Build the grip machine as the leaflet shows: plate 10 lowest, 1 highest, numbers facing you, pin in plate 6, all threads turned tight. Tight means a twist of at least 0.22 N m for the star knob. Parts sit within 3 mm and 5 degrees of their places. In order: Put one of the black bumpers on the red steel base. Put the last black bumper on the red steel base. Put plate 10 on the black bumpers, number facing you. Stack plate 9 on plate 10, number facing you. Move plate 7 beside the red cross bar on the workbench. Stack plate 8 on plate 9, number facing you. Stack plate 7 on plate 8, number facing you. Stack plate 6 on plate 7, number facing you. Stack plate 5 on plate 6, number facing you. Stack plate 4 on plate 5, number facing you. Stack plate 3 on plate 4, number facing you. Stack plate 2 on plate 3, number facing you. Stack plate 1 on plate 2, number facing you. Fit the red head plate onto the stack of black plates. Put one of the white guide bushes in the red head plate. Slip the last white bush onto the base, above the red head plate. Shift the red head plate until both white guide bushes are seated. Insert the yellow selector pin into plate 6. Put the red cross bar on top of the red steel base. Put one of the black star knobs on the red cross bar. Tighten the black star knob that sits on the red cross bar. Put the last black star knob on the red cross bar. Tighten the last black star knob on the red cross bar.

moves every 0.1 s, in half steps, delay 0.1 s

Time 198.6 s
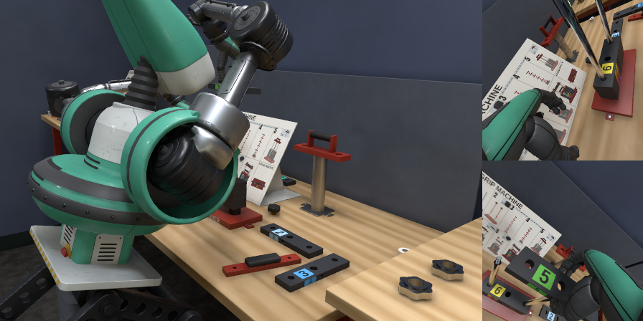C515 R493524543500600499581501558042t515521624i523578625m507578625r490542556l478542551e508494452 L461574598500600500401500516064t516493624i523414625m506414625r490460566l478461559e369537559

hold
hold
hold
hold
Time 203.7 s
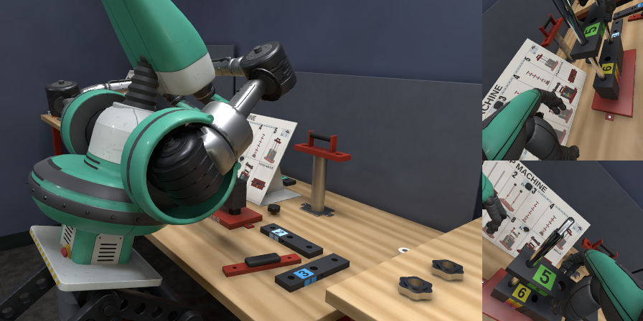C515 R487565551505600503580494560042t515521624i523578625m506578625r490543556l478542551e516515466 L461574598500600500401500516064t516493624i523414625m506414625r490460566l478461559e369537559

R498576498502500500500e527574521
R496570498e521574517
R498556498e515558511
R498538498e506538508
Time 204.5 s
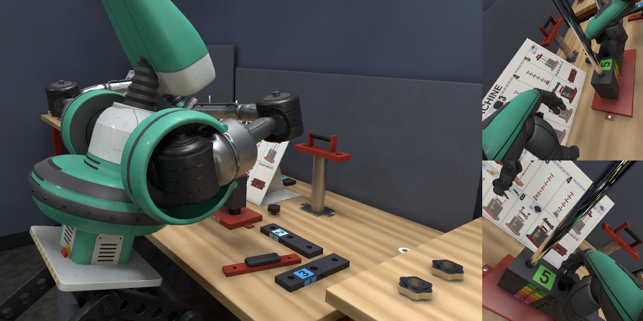C515 R487588551505600504580494560043t514520624i523578625m506578625r489543556l478542551e522535471 L461574598500600500401500516064t516493624i523414625m506414625r490460566l478461559e369537559

Rt500499500i500501500m500501500
Rt500498500i500501500m500501500
Rt500498500i500502500m500502500
Rt500493500i500505500m500505500r500499501l500499501
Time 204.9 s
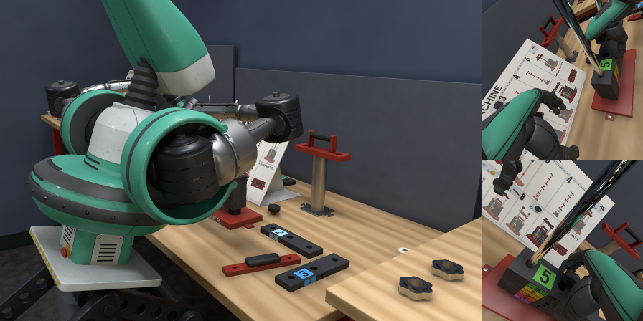C515 R486588551505600504580494560049t514518624i523581626m506581626r489543556l478542551e522535471 L461574598500600500401500516064t516493624i523414625m506414625r490460566l478461559e369537559

Rt501489500i500509500m500509500r500500503l500500503
Ri500506500m500506500r500499504l500499504
Ri500501500m500501500r501497504l501497504
Rt500499500i500498500r500498505l501498505
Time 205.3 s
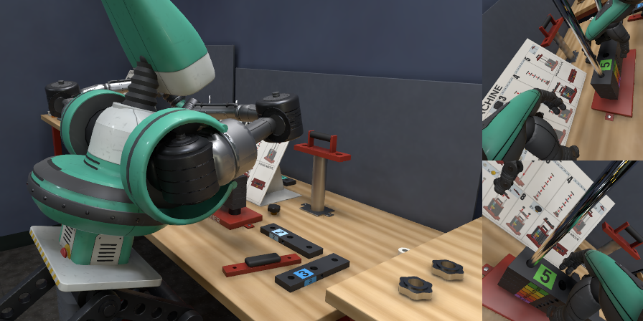C515 R486588551505600504580494560066t515507624i523588626m506588626r490541560l478540555e522535471 L461574598500600500401500516064t516493624i523414625m506414625r490460566l478461559e369537559

Rr500500504
Rr500501503
Rr500500502l501500502
hold
Rr500499501
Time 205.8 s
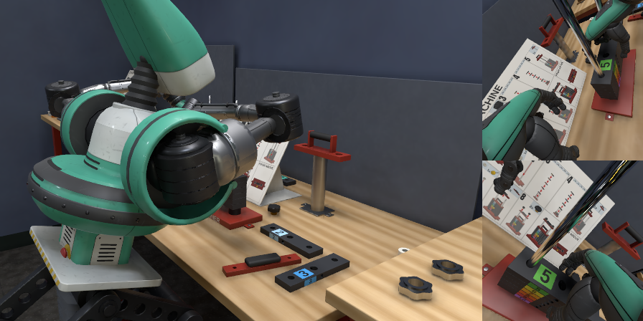C515 R486588551505600504580494560065t515507624i523587626m506587626r490540566l479539560e522535471 L461574598500600500401500516064t516493624i523414625m506414625r490460566l478461559e369537559

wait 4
R500500500
hold
hold
hold
R496486504 L500486500
R492472506 L500468500
R480458501 L500448500
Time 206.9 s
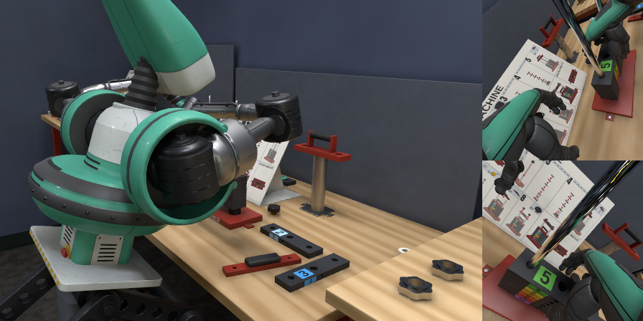C515 R486586552505600504580494560065t515507624i523587626m506587626r490540566l479539560e521534471 L461571598500600500401500516064t516493624i523414625m506414625r490460566l478461559e369537559

R466452492 L500436498
R449450479e478458501 L500442498
R442452469e472436498 L500458498
R448444469e469424488 L500478500
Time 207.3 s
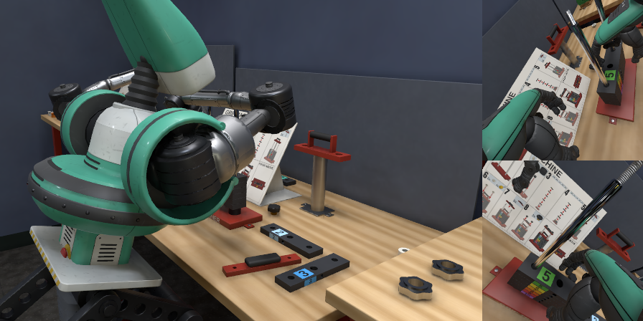C515 R476576548505600504580493560065t515507624i523587626m506587626r490540566l479539560e516526472 L461560598500600500401500516064t516493624i523414625m506414625r490460566l478461559e372540562

R465430478498500502500e467420482
R489410491e464408468
R510388503e470410458
R524378503e475422453
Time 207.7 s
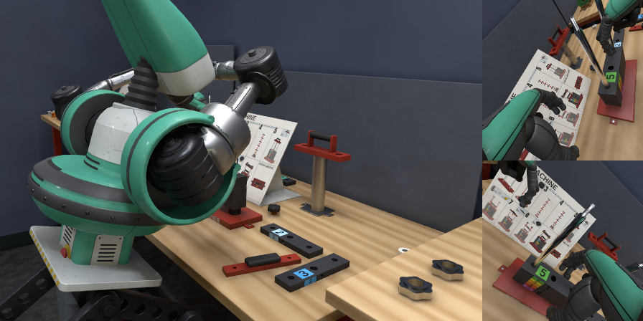C515 R473558546504600504580494560064t515507624i523587626m506587626r490540566l479539560e509508466 L461559598500600500401500516064t516493624i523414625m506414625r490460566l478461559e372541562

R530378496e486442457
R539380486498500502500e498458460
R547386475e501458454
R552394461e507456444
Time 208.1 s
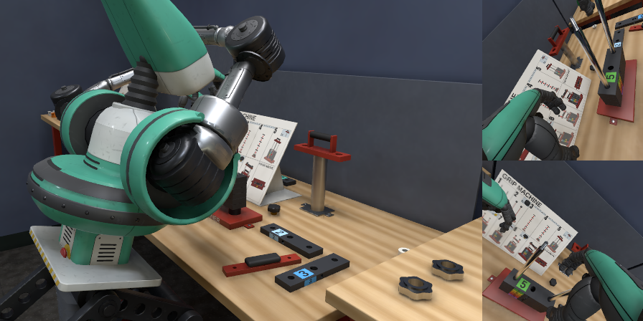C515 R480533544503600503580496560064t515507624i523587626m506587626r490540566l479539560e507497457 L461559598500600500401500516064t516493624i523414625m506414625r490460566l478461559e372541562

R557400447e519464441
R563414434498502502500e539484442
R570430424
R576448416
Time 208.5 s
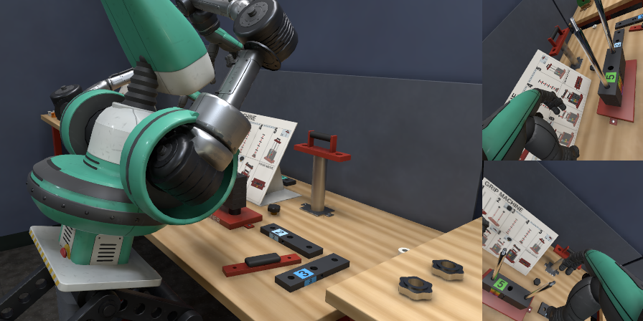C515 R493515530502600503580497559064t515507624i523587626m506587626r490540566l479539560e514492444 L461559598500600500401500516064t516493624i523414625m506414625r490460566l478461559e372541562

R577464408498500500500
R579484404496500502500e561512413
R581500403e559520407
R583516405e557532407
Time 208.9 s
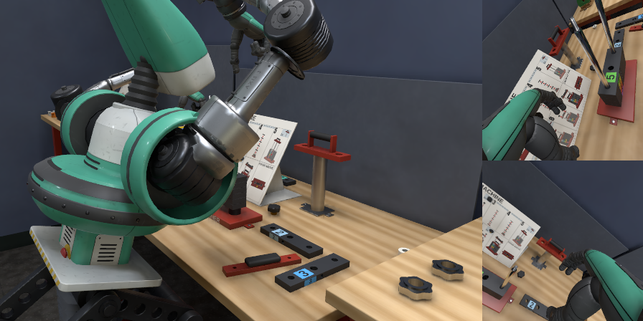C515 R509510511501600502580498560064t515507624i523587626m506587626r490540566l479539560e527494425 L461559598500600500401500516064t516493624i523414625m506414625r490460566l478461559e372541562

R585530409498502500500e555542407
R584542415496502502500e549550409
R582552419e541556410
R580562424e533564410
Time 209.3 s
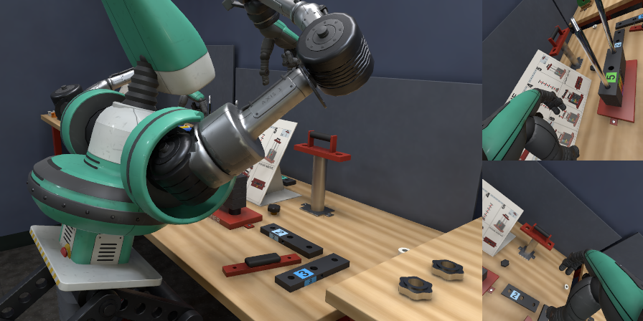C515 R526519492500600501581500559064t515507624i523587626m506587626r490540566l479539560e538505405 L461559598500600500401500516064t516493624i523414625m506414625r490460566l478461559e372540562

R580566428e525570410
R578572432498502500500e515570415
R576576434e506570418
R573576438e498568422
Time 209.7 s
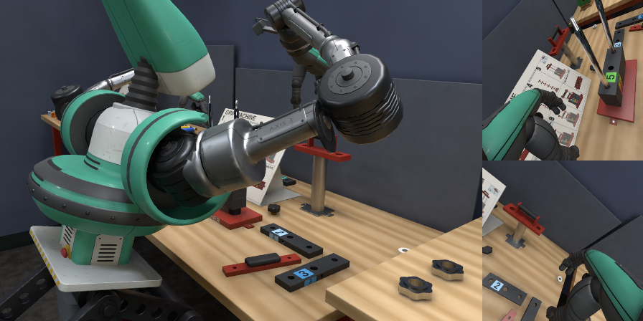C515 R543534478499600501581500559064t515507624i523587626m506587626r490540566l479539560e541520386 L461559598500600500401500516064t516493624i523414625m506414625r490460566l478461559e372541562

R567572444
R550556459
R533538474
R515518489498500498500
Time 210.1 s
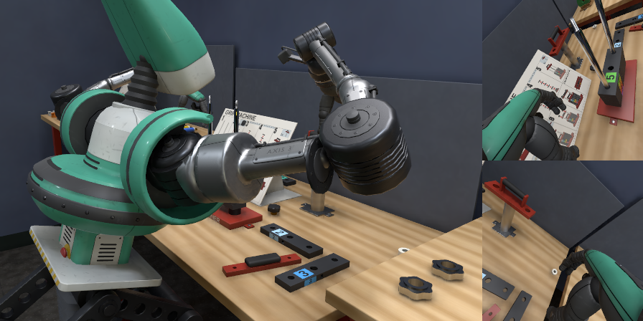C515 R554546469499600501581500559064t515507624i523587626m506587626r490540566l479539560e539530375 L461559598500600500401500516064t516493624i523414625m506414625r490460566l478461559e372540562

R506506496
hold
hold
hold
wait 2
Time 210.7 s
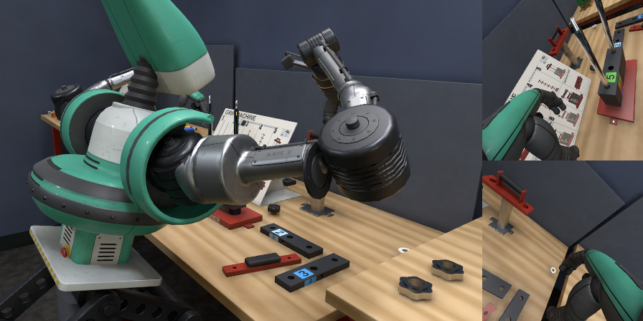C515 R554547468500600500581500559064t515507624i523587626m506587626r490540566l479539560e539531375 L461559598500600500401500516064t516493624i523414625m506414625r490460566l478461559e372541562

L502498498
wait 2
L500500500
hold
B499501499
B498503496
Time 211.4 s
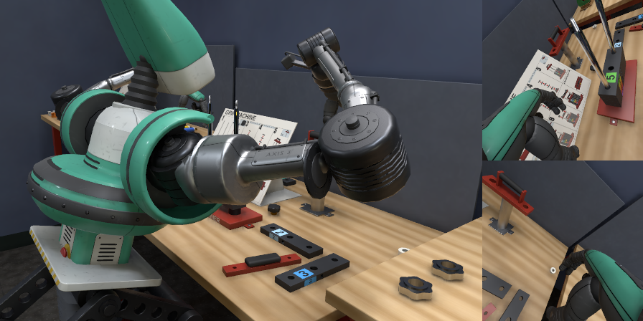C515 R554547468500600500581500559064t515507624i523587626m506587626r490540566l479539560e539531375 L461559598500600500401500516064t516493624i523414625m506414625r490460566l478461559e372541563

B495508491
B492512486
B490517482
B488521478
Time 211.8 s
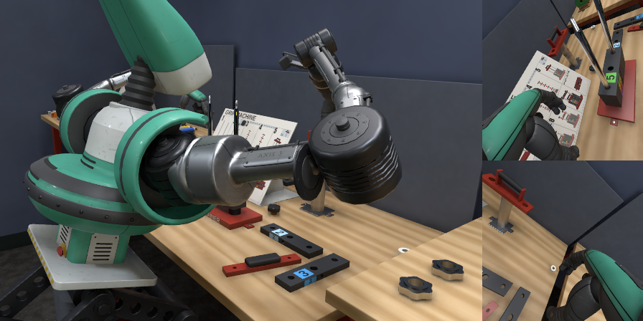C515 R551547466500600500583500556064t515507624i523587626m506587626r490540566l479539560e531531373 L462559598500600500402500519064t516493624i523414625m506414625r490460566l478461559e372541567

B485525473
B482529469
B480533465
B479536461
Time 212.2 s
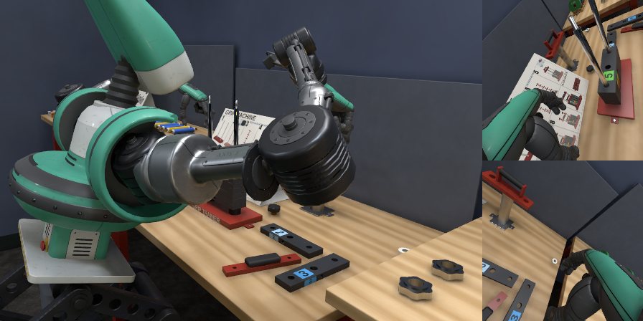C515 R541547461500600500587500549064t515507624i523587626m506587626r490540566l479539560e512531370 L462559600500600500404500527064t516493624i523414625m506414625r490460566l478461559e370541577

B477539458
B475542456
B474544453
B473546451
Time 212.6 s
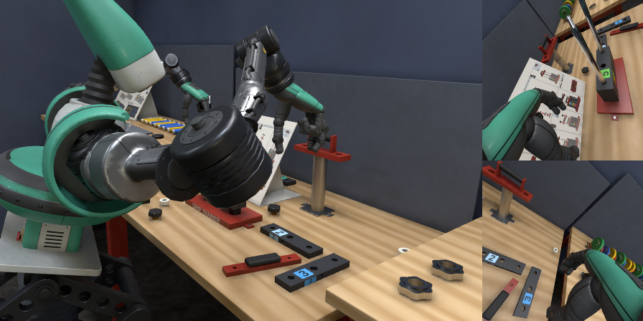C515 R524547455500600500592500538064t515507624i523587626m506587626r490540566l479539560e483531368 L464559603500600500408500539064t516493624i523414625m506414625r490460566l478461559e369541592

B472548449
B472550447
B471551446
B470551446
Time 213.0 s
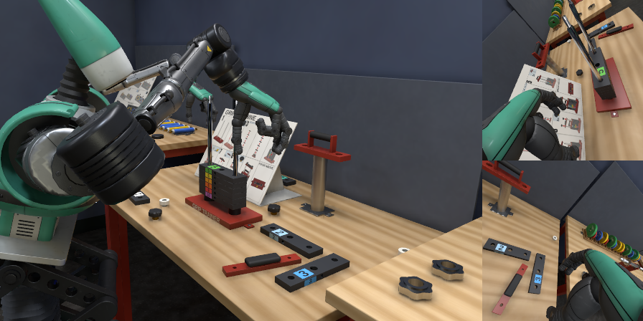C515 R503547451500600500597500524064t515507624i523587626m506587626r490540566l479539560e449531371 L466559606500600500415500552064t516493624i523414625m506414625r490460566l478461559e371541610

B470551446
B471551446
B472550447
B472549448
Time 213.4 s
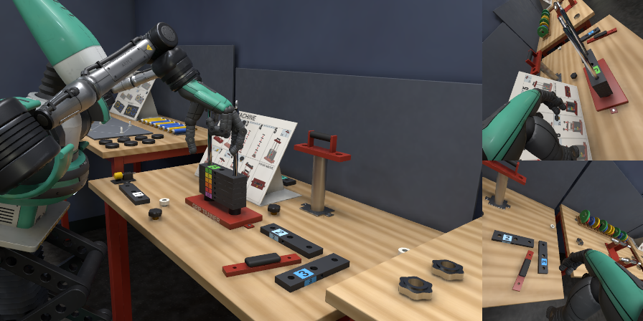C515 R481546450500600500600500508064t515507624i523587626m506587626r490540566l479539560e415531379 L468559609500600500424500565064t516493624i523414625m506414625r490460566l478461559e375541627

B472547450
B473545452
B475543454
B476541457
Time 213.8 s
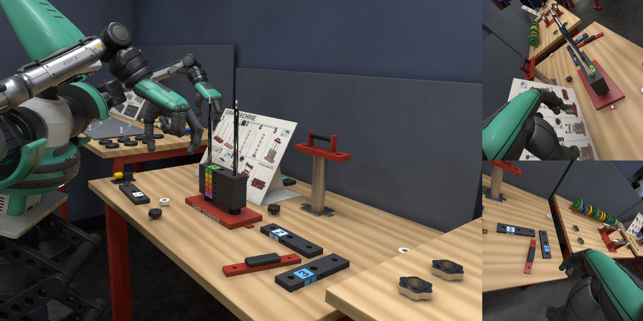C515 R461546452500600500600500494064t515507624i523587626m506587626r490540566l479539560e386531391 L471559611500600500434500575064t516493624i523414625m506414625r490460566l478461559e382541642

B478538460
B480535463
B482531467
B483527471
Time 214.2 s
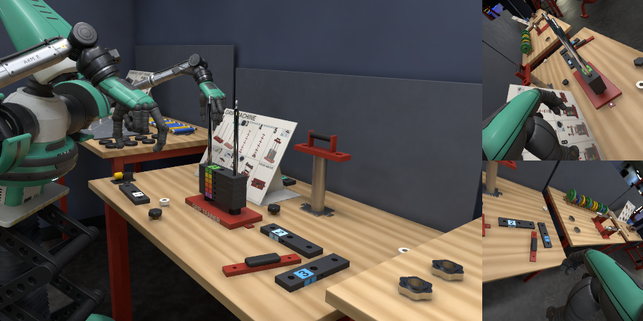C515 R445546456500600500598500482064t515507624i523587626m506587626r490540566l479539560e365531404 L474559613500600500443500582064t516493624i523414625m506414625r490460566l478461559e388541654

B486523475
B488519479
B491515484
B493510489
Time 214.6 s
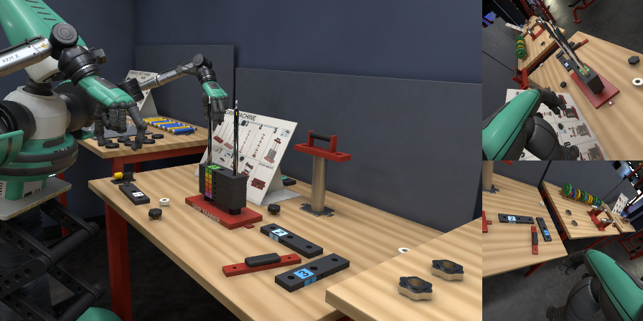C515 R436546459500600500597500475064t515507624i523587626m506587626r490540566l479539560e354531412 L476559614500600500449500586064t516493624i523414625m506414625r490460566l478461559e392541660

B496506494
R500500498
hold
hold
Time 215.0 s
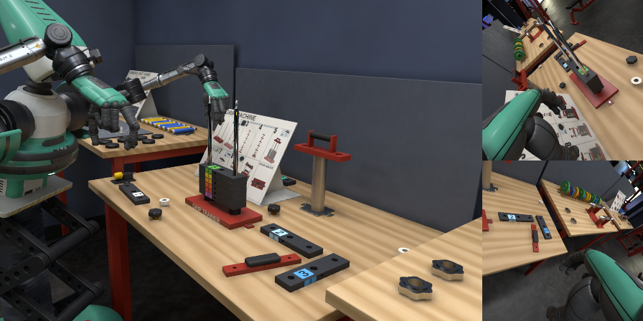C515 R434546460500600500597500474064t515507624i523587626m506587626r490540566l479539560e352531413 L476559614500600500450500587064t516493624i523414625m506414625r490460566l478461559e393541661

R500504500e504506500 L500504500
R502518500e520536495 L502518500e500510500
R504538500500500502500e532568492 L502536500500500502500e500518498
R506554498e540590492 L504552498e498526498
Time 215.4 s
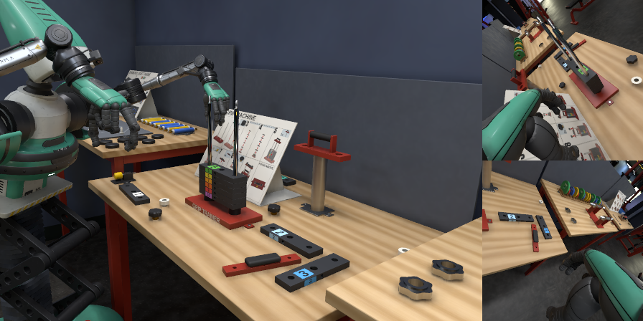C515 R434549460500600500597500474064t515507624i523587626m506587626r490540566l479539560e355538412 L476562614500600500450500587064t516493624i523414625m506414625r490460566l478461559e393542661

R506556498502500502500e536588492 L504556498e496528496
R502546498e534580494 L502542500500500500500e496530496
R496542500e538580496 L498542500e500538496
R498538502e540574496 L498538500e498540496
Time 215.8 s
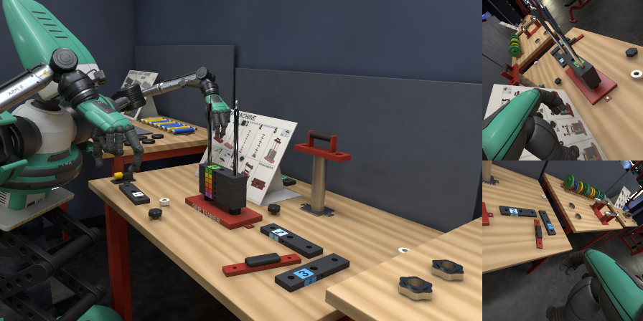C515 R435560460499600501597501474064t515507624i523587626m506587626r490540566l479539560e362556411 L477573614499600500450499587064t516493624i523414625m506414625r490460566l478461559e392549660

R498536502e544576498 L498536502e496542496
R496528500e552576501 L496528502500500498500e498546496
R494512500500500500500e552562503 Le500540498
R494498500500500498500e532532504 L496496500
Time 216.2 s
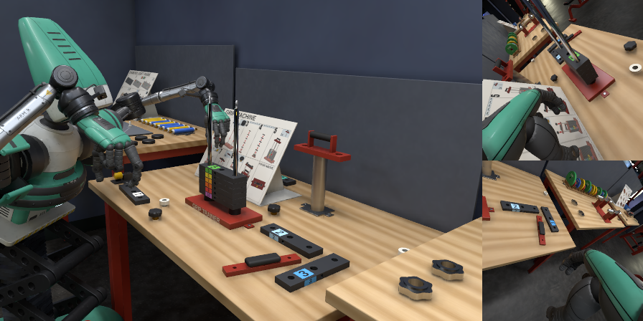C515 R435568460499600501597501474064t515507624i523587626m506587626r490540566l479539560e372571411 L476580614500600501450499587064t516493624i523414625m506414625r490460566l478461559e392558659

Re514510503
L496498502
hold
hold
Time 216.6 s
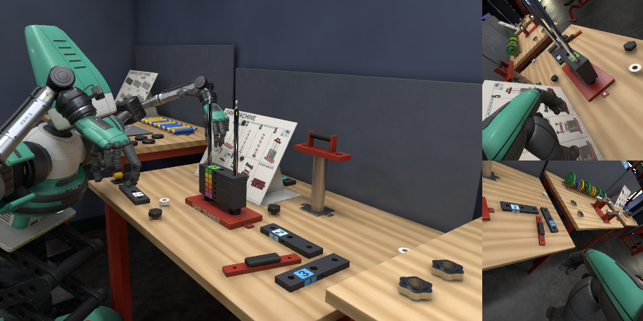C515 R434567460500600500597500474064t515507624i523587626m506587626r490540566l479539560e373572411 L476579614500600500450500587064t516493624i523414625m506414625r490460566l478461559e392559659

Lt504498501i500497500m500499500
Lt529483500i501486499m500489501r500501505l500500501
Lt550458487i502463489m500472501r498491534l500500516
Lt548437469i503454477m499452490r494449553l493478540
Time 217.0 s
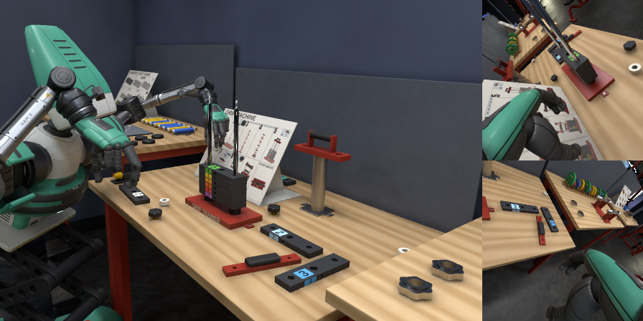C515 R434567460500600500597500474064t515507624i523587626m506587626r490540566l479539560e373572411 L476579614500600500450500587064t535483625i524403625m506406626r490461571l478461561e392559659

Lt518429456i502463476m498453481r492405529l481435535
Lt489444462m498466479r493414499l482424510
Lt483468477i500492492r500453482l488444485
Lt494491492i499501501m500496496l497478486
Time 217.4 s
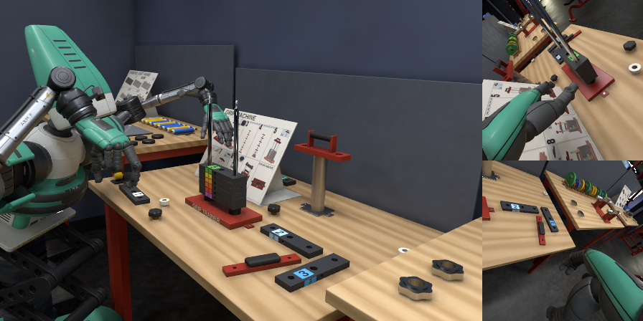C515 R434567460500600500597500474064t515507624i523587626m506587626r490540566l479539560e373572411 L476580614500600500450500587034t564403578i527359600m504351607r481367609l461392597e392559659

Lt498506506i493522518m499522515r502505504l499495495
Lt493522513i490554530m499570519r502543516l502520513
Lt481535512i493580522m501597485r505586497l510558512
Lt470543501i498569507m503576456r506583459l517575482
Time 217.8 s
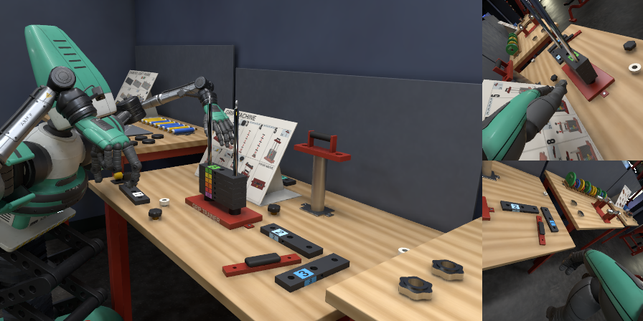C515 R434567460500600500597500474064t515507624i523587626m506587626r490540566l479539560e373572411 L476580614500600500450500587000t554413586i518395624m503401626r484393619l461394598e392559659

Lt472533495i500540497m503533457r505547451l514554458
Lt482521494l510518464
Lt491510497i500505499m500502493l503502484
Lt497502497m500500495r500500494l501500495
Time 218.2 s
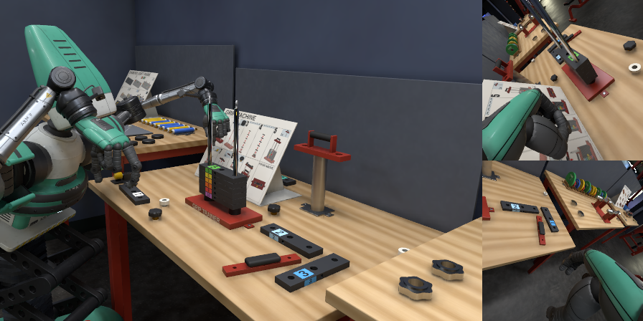C515 R434567460500600500597500474064t515507624i523587626m506587626r490540566l479539560e373572411 L476580614500600500450500587000t524454584i517449625m506456578r490460571l478461563e392559659

L496496504500498496500t499501498m500500497
L489486513504494492500t499501498l500500499
L476472529507490486500
L462458546511486477500
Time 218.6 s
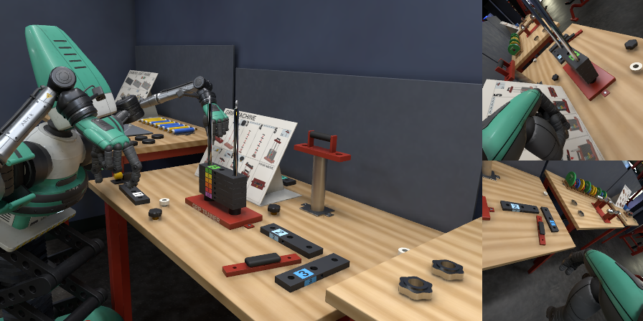C515 R434567460500600500597500474064t515507624i523587626m506587626r490540566l479539560e373572411 L475578616504600502448500585000t522455581i517452624m506456575r490460566l478461560e385556659

L453450563513480475500
L452448571513478475500
L458454578511476481500
L465464584505476490500
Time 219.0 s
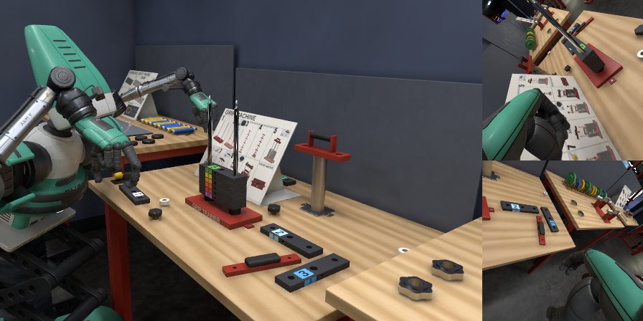C515 R434567460500600501597500474064t515507624i523587626m506587626r490540566l479539560e373572411 L466568630520597512437504577000t521456581i517452624m506456575r490460566l478461560e366553656

L473472592496474502500
L483482597489474511500
L489494601481474519500
L493502601475474525500e532484504
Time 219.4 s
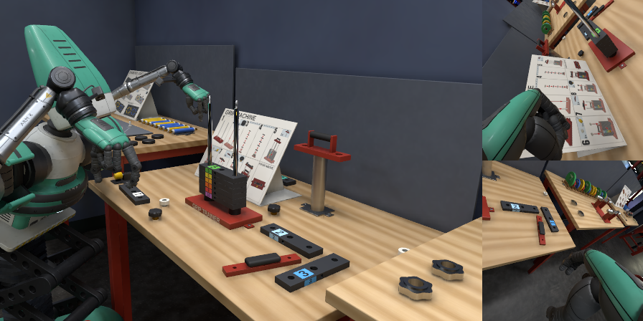C515 R434567460500600501597500474064t515507624i523587626m506587626r490540566l479539560e373572411 L462563649516598511423505564000t521456581i517452624m506456575r490460566l478461560e364552655

L496506602473474527500e544482506
L496506602473474525500e554486507
L497510600477474523500
L503514598481476521500
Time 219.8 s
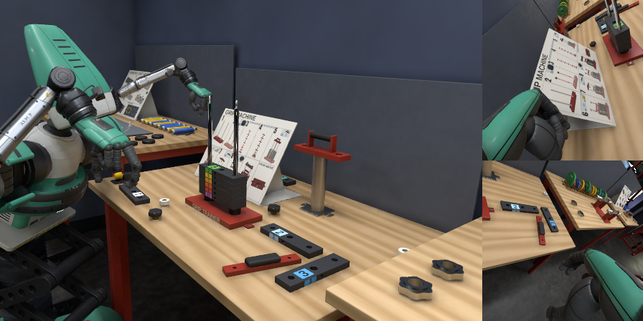C515 R434567460500600500597500474064t515507624i523587626m506587626r490540566l479539560e373572411 L460564670497600492412501548000t521456581i517452624m506456575r490460566l478461560e374549657

L517522585483480515500
L534536566486484507500
L550546541492490496500
L563552515495496488500
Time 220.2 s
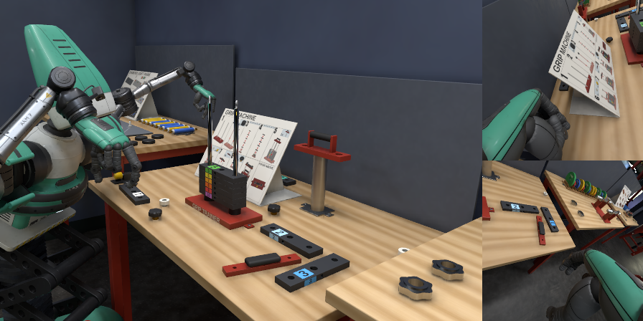C515 R434567460500600500597500474064t515507624i523587626m506587626r490540566l479539560e373572411 L464569685491598480407499536000t521456581i517452624m506456575r490460566l478461560e389553658

L570552494497502484500
L569548482499504482500
L565546476501506480500e506522504
L561542473499508480500e510518503
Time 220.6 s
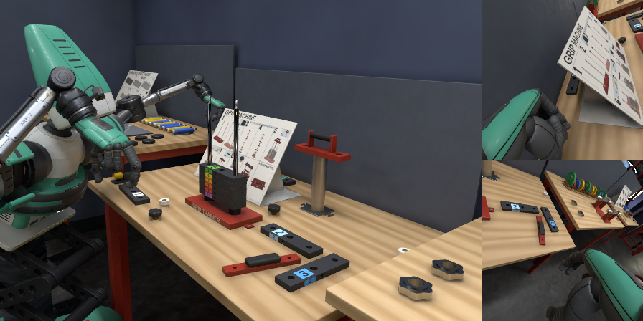C515 R434567460500600500597500474064t515507624i523587626m506587626r490540566l479539560e373572411 L479579684502597477408510537000t521456581i517452624m506456575r490460566l478461560e393559659

L559542473499508480500
L559540473499508480500
L556538471499508482500
L555536473499508482500
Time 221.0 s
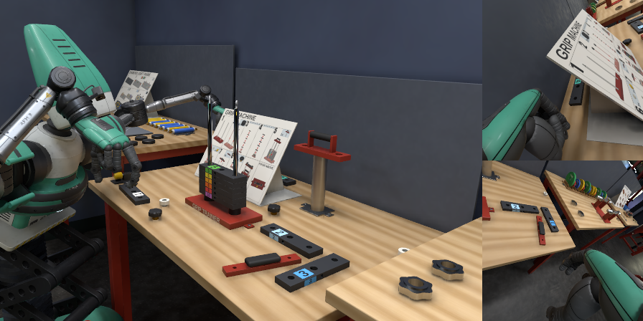C515 R434567460500600500597500474064t515507624i523587626m506587626r490540566l479539560e373572411 L491588678514596476412523542000t521456581i517452624m506456575r490460566l478461560e397564659

L553536473499508482500
L551536473497508482500
L551536473497508482500
L549536473497508482500
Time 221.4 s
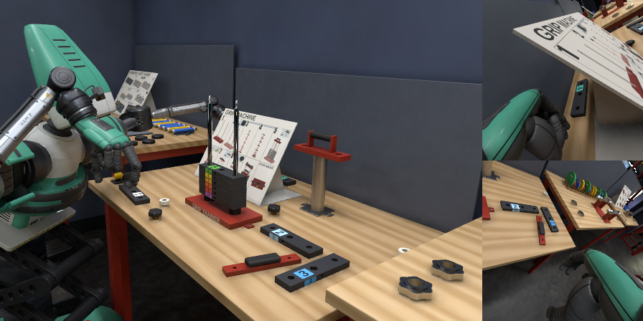C515 R434567460500600500597500474064t515507624i523587626m506587626r490540566l479539560e373572411 L503596672524593473419535547000t521456581i517452624m506456575r490460566l478461560e402569658

L549534473497510484500
L547532475497510484500
L547532475495508484500
L543530476495508486500
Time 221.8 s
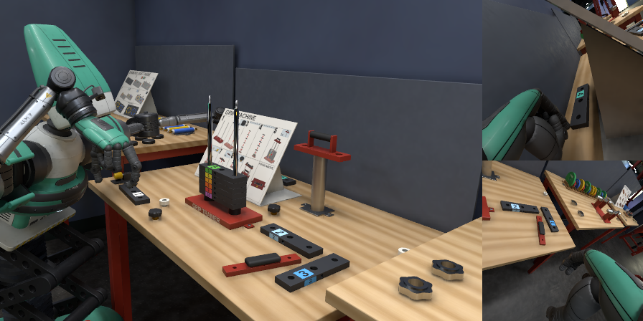C515 R434567460500600500597500474064t515507624i523587626m506587626r490540566l479539560e373572411 L513602666533589468427545551000t521456581i517452624m506456575r490460566l478461560e411575656

L535526478497508488500
L525518485499504490500
L516510493500502494500
hold
